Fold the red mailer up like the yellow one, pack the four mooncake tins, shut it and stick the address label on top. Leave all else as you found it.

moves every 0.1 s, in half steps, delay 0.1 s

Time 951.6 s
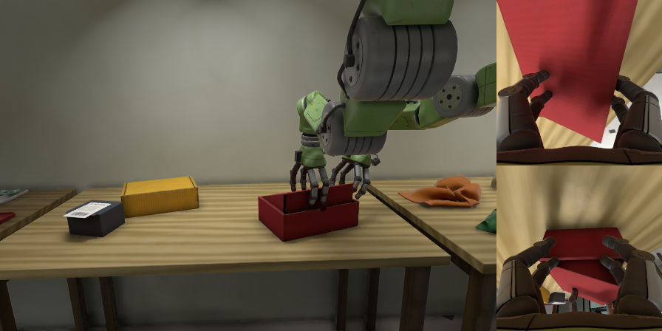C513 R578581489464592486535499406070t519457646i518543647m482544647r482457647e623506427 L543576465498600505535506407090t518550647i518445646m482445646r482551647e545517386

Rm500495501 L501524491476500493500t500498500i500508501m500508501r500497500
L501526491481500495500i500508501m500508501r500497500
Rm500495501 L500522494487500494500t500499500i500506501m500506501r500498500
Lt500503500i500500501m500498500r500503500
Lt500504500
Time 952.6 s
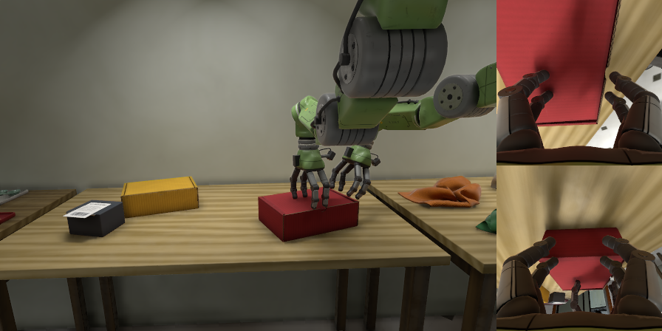C513 R578581489463592485535499406070t519457646i518543647m482540647r482457647e623506427 L543579464502600496536495407090t518553647i518447646m482448646r482552647e544515390

R499502496m500499500
Rm500499499 Li500499501
Rm500500499r500499500 Lm500496500
R498510494501500497500m500501499 L501506497495500498500i500501500
R498522490503500497500r500499500 L502512495492500497500
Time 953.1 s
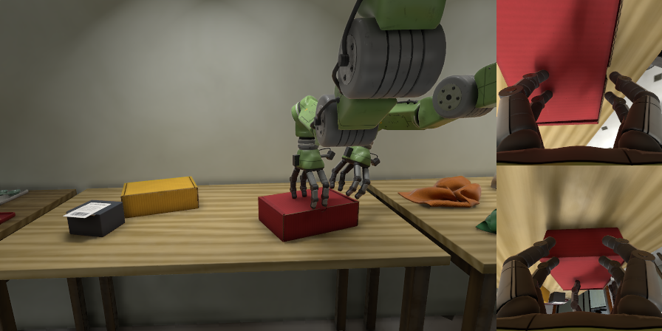C513 R578581489464592486535500406070t519457646i518543647m482541647r482458647e623507426 L543579464502600495536495407091t518553647i518446647m482447647r482552647e544515390

R497524488m500501500 L501514493491500495500
R499524487m500501501 L501514493
R498524490499500496500m500503502 L500514496495502498500m500499500
Li500503500
R499522492t500501500i500499500m500500503r500501501 Lt500499500m500500501
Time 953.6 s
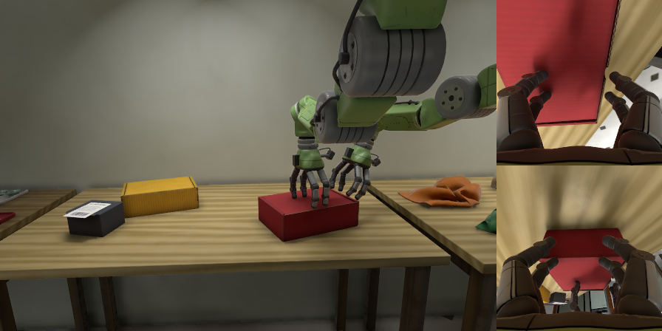C513 R578581489464592488535501406070t519457646i518543647m482540645r482456646e623507425 L543579464502600494536493407092t518553647i518446646m482446646r482552647e544514391

R498500490t500507500i500493500m500493502r500507500 L500496496t500493500i500508501m500507501r500494500
R498468490t500512500i500488500m500488502r500512501 L500470496t500489500i500513501m500512501r500489500
R496436495t500512500i500488500r500512500 L499446498t500490500i500513500m500512500r500489500
R499418496t500505500i500494500m500495500r500511500 L500436496t500493500i500512500m500511500r500489500
R501442493t500505500i500495500m500497500r500505500 L501454493t500496500i500512500m500512500r500488500
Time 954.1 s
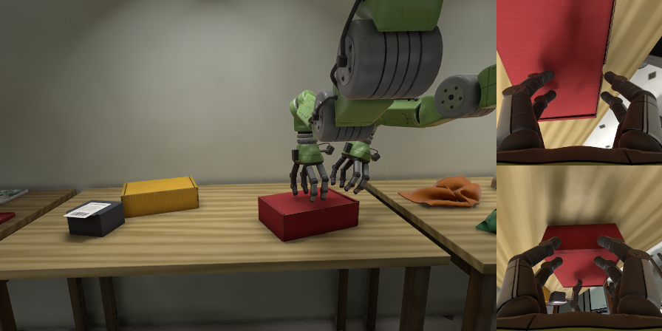C513 R577571488465593487535500406046t519469647i518531647m482529647r482468647e623504422 L543570464504600491535491407066t518542647i518460647m482457647r482541647e544511391

R502474495t500501500i500498500m500498500r500501500 L502480495t500497500i500512500m500512500r500488500
Rt500506499i500491498m500490498r500507498 Lt500494500i500512500m500512500r500488500
Rt500501500i500499500m500499500r500501500 Lt500489500i500511500m500512500r500489500
Rm500501500r500501500 Lt500488500i500505500m500506500r500494500
Ri500502501r500499501 Lt500488500i500504500m500506500r500495500
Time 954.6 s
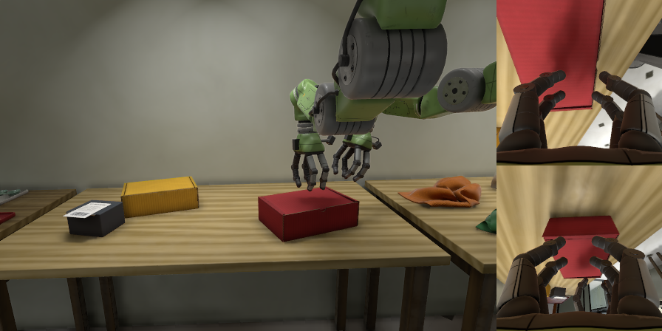C513 R577567488465593487535500406038t519473646i518526646m482525646r482473646e623503423 L543567464504600491535490407042t518533647i518475647m482473647r482526647e544510392

Lt500497499i500506498m500506498r500493498
L501498493t500499500i500501500m500501500r500498500
Lt500498499i500502499m500503499r500497499
Lt500491499i500508498m500509498r500491498
Lt500498500i500499500m500500501r500502500
